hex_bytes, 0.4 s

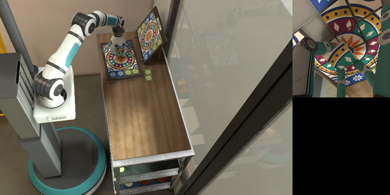R -70 1460 1336, 5 99 -14, 31 -15 -94, 53, tips 0 -35 147, 101 -33 139, 21 28 147, -20 28 147, -104 -34 137. Base. Camera 1539, 7 83 55, 100 -9 0

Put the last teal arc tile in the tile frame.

7695668897F17DF8C6C15800800800800800800800800800800800800800800800800800800
